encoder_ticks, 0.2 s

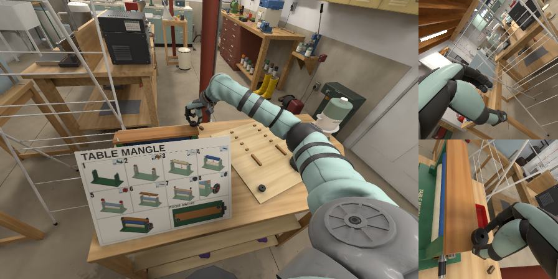R joints 55 59 -32 84 96 -77 17, 608 -288 187, 0 0 -100, 86 52 0, 15, tips 13 19 105, 13 58 105, 5 36 63. L joints 115 116 -101 124 -127 46 -143, 496 398 361, 39 0 -92, -92 0 -39, 46, tips 12 -10 105, 17 -69 106, 3 -69 105. Torso joints 231. Base. Head -31 37. Camera 140 -44 600, 59 -42 -69, -52 -85 7
2678,2721,1684,3006,3142,1167,2247,15,13,19,105,13,58,105,5,36,63,3353,3364,901,3459,609,2567,424,46,12,-10,105,17,-69,106,3,-69,105,231,0,0,2048,1691,2471

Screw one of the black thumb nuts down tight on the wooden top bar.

2680,2717,1686,3004,3163,1159,2214,15,13,19,105,13,58,106,5,36,63,3353,3363,901,3459,609,2567,424,46,12,-10,105,17,-69,106,3,-69,105,231,0,0,2048,1692,2471
